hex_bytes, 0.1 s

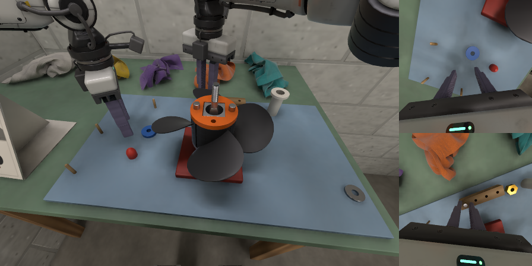R 21 294 429, 0 100 0, 81 0 -59, 23. L -202 313 315, 0 100 -1, 41 0 -91, 56. Base. Head 0 48. Camera 354, 0 74 67, 100 0 0

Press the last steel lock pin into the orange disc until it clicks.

800800800800800800D298008008008008008008FA800800800800800
